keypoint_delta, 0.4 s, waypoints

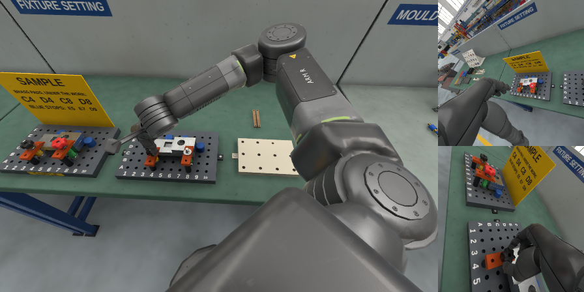R -216 450 339, 0 100 0, -73 0 68, 12, tips 13 28 124, 17 66 126, 7 44 70, -10 40 62, -21 39 56. L -396 117 161, 0 100 0, 62 0 -79, 96, tips 15 12 123, 21 -106 124, 4 -106 125, -13 -107 122, -28 -104 102. Base. Head -38 51. Camera 546, 1 79 62, 100 -1 0

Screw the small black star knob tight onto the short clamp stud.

R500500499482500504518500498t506522493i503477491m500500496r500500496l500501497 L500500500 B500500500 E500500
